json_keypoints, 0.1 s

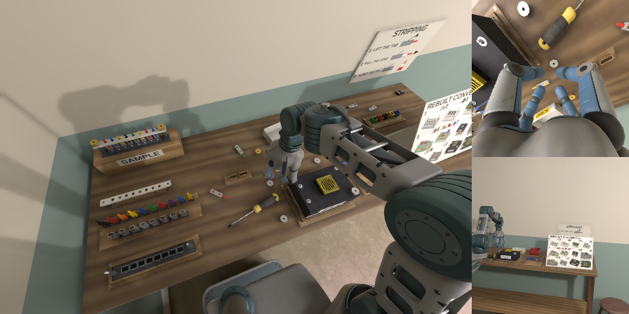R 205 464 115, 0 1 -100, -18 98 1, 37, tips 0 -28 157, 28 0 157, 0 28 157, -28 0 157. Base. Head 70 58. Camera -37 228 696, 18 50 -85, 94 -34 0
{"arm": {"points": [205.1, 463.6, 235.5, 210.0, 436.6, 115.3, 199.6, 492.3, 115.7], "thumb": [0.0, -27.9, 157.2], "index": [27.8, 0.0, 157.2], "middle": [0.0, 27.7, 157.0], "ring": [-27.5, 0.0, 157.3]}, "base": [0.0, 0.0, 0.000], "head": [1.220, 1.012]}

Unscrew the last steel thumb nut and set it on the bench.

{"arm": {"points": [233.9, 451.6, 249.4, 226.6, 424.3, 129.5, 240.3, 478.7, 129.4], "thumb": [0.0, -27.7, 157.2], "index": [28.3, 0.0, 157.0], "middle": [0.0, 27.4, 157.0], "ring": [-28.0, 0.0, 157.1]}, "head": [1.219, 1.012]}
